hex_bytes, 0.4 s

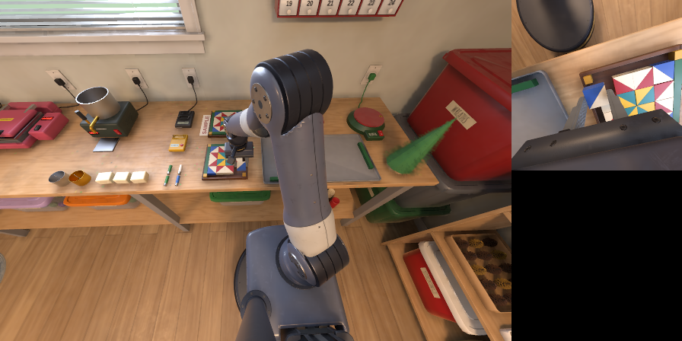R -64 620 433, 1 100 1, -100 1 -5, 39. Base. Camera 687, 0 84 54, 100 0 0

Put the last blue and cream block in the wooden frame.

8118B48717F6803801AC6800800800
